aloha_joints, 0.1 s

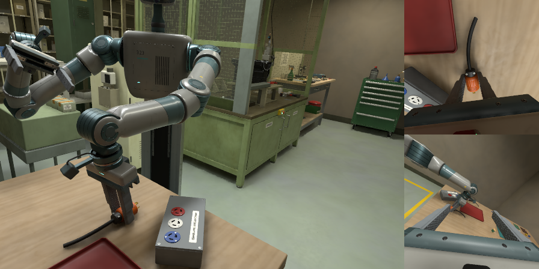R joints 35 43 -8 133 -109 69 -19, 596 -183 327, 64 70 -31, 75 -51 41, 128. L joints 75 2 -71 37 -112 100 6, 744 85 19, -18 10 -98, -46 -89 0, 37. Torso joints 728. Camera 1282 303 451, -94 -5 -33, -8 99 8
[1.314, 0.026, -1.241, 0.640, -1.962, 1.753, 0.100, 0.29, 0.618, 0.746, -0.134, 2.320, -1.907, 1.210, -0.334, 1.00, 0.728]

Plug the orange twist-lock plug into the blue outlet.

[1.312, 0.034, -1.240, 0.658, -1.960, 1.758, 0.108, 0.21, 0.618, 0.746, -0.134, 2.320, -1.907, 1.210, -0.333, 1.00, 0.728]
